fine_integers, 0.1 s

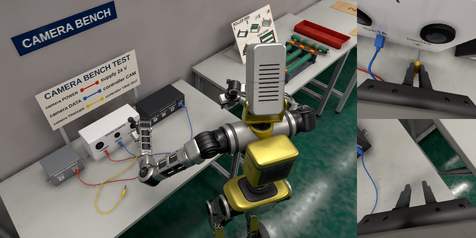R 467 -60 134, 34 0 -94, 0 -100 0, 30. L 460 461 48, 39 17 -91, 40 -91 0, 13. Base. Camera -614 508 1281, 67 -18 -72, -29 -96 -4
46660,-6039,13396,-30910,-15,-5424,2977,46013,46136,4758,-29200,-6156,-6458,1256,0,0,0

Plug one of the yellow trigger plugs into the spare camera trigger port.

46655,-6022,13411,-30910,-14,-5429,2977,46220,46738,4755,-29201,-6159,-6458,0,2,1,0
